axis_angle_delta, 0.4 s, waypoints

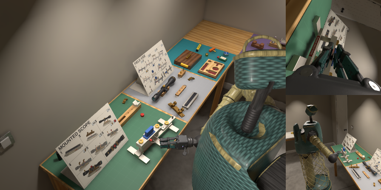R 480 -15 100, 57 82 1, -3 0 100, 12. Base. Camera -196 679 1347, 59 -46 -66, -61 -79 1

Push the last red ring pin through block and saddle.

position: 1.1 0.2 0.0; rotation: -0.42 0.89 -0.15 0.1; gripper: 0.0
